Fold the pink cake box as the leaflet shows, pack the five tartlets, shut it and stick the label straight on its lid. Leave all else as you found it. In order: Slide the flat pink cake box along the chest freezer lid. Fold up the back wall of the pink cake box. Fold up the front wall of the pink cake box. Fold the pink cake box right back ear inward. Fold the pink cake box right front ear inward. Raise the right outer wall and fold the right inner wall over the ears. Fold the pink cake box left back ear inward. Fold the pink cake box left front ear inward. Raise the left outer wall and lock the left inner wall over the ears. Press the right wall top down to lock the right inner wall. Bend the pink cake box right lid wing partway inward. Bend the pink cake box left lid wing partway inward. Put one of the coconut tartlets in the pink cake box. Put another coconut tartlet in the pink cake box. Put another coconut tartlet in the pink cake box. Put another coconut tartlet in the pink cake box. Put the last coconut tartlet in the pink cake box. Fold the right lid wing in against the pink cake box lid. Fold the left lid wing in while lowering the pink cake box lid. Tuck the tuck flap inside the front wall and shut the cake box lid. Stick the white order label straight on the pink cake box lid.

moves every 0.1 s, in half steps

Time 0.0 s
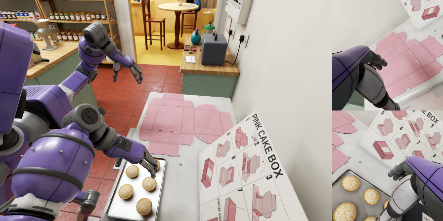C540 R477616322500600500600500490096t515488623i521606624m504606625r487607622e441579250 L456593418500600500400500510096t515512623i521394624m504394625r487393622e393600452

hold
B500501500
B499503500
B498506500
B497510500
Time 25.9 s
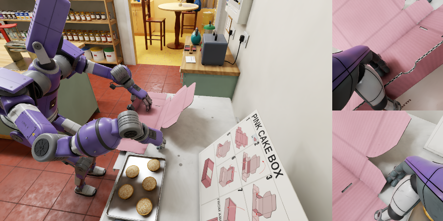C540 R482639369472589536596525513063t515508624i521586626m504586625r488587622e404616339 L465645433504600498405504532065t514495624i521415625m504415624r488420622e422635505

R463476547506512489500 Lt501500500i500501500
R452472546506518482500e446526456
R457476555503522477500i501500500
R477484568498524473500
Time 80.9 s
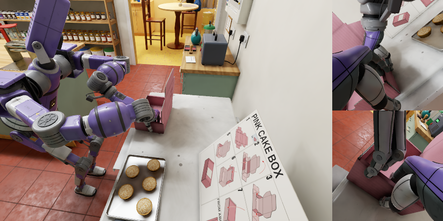C540 R483642391506600501519498598005t515533624i522553626m504553625r487553621e410597344 L458631394519598495406520529063t515493624i521414626m504415622r487414622e436601478

Rt500503500i500498500m500499500r500499500 L496502505m501498506
R503500500t501500500i500501500m500501500r500501500 L493480512503502510500m501497505
Rt500499500i500501500m500502500r500502500 L502468540503514510500
R501494498t500498500i500502500m500502500r500502500 L512460573503530510500m500500499
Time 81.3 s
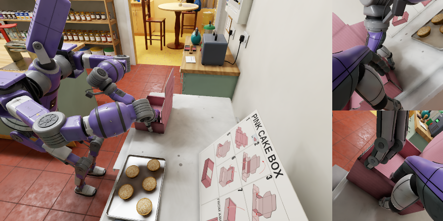C540 R484642391506600501518497598008t516531625i522554626m504555625r487554621e410597343 L458627397515599495407516533064t515493624i521414626m505412628r487414622e436599482

R500464497t500498500i500502500m500503500r500503500 L523466601504544511500m500501498e490490631
R498430493502502501500t500495499i500507499m500507500r500507500 L532476603505552509500
R496416482504512505500t500490500i500514500m500513500r500510500 L542488573505558509500m499501499
R493420470509524512500t500486500i500517500m500513500r500514500 L552496535505562506500
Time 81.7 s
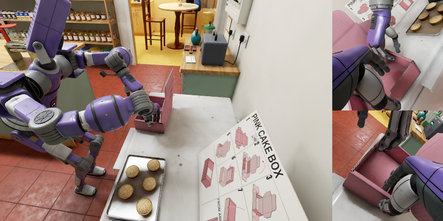C540 R483630390505600502522497598021t516526624i522561626m504562625r487561621e410592343 L464622416507600495424508564064t515493624i521414626m504414626r487414622e433599506

R490444457514538518500t499484500i499519500m500514500r500516500 L558502507505562504500m500500499
R486464449517552523500t499483500i499518499m500516500r500519500e465484458 L562504498506564502500
R483480447519558527500t500489500m500515500r500516500e458488453 L560508494506564502500
R482480445519558527500t500496500 L556508490503564502500
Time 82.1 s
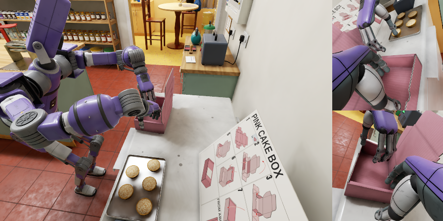C540 R480621380492599514554492584061t515507625i521584625m504581625r487582622e403589335 L476622417502600497459504591064t515493624i521414626m504414625r487414622e434600503

R483480444519560527500 L550516481504566501500
R484480445519560527500 L540524471503562500500
R485482448522560527500 L528544464503558500500
R488486453526558522500 L518560463501548498500
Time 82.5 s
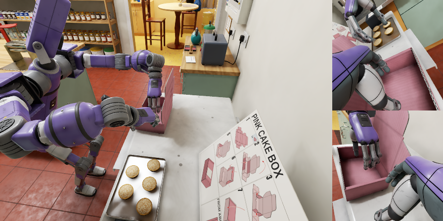C540 R476616369483592534585496552063t515507624i521586625m504586625r487586621e393588326 L484628411499600498504502600064t515493624i521414626m504414625r487414622e436599483

R495492461529558515500e448506462 L511572476501530498500
R500498467533558510500e447506464 L509574492
R504500475535558507500 L506560502
R509502479536556505500 L503542502
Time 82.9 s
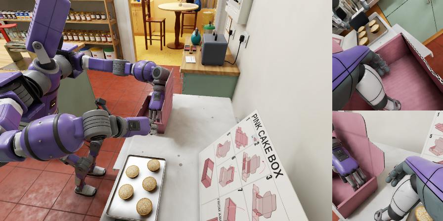C540 R476615363496580559599497511063t515507624i521586625m504586625r487586621e382590319 L486642408499600499517501598064t515493624i521414626m504414625r487414622e435603474

R522502482535556504500 L502530501
R542504485533556503500 L500530500
R580504494527546501500e527498514 L500528503
R614508500520536500500e572496538 L502528504t501497500
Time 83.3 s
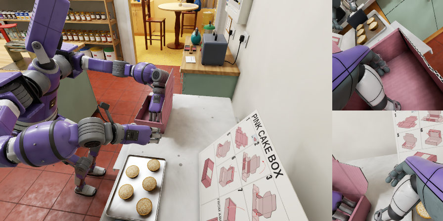C540 R486615361520565574596501473063t515507624i521586625m504586625r487586621e380591318 L486644408501600499517501599065t514495624i521414626m504414625r487414622e435605474

R622508503516530499500e583494549
R602506503513526500500e572496548
R560506501507516501500 Lt501496501m499501501
R524504501
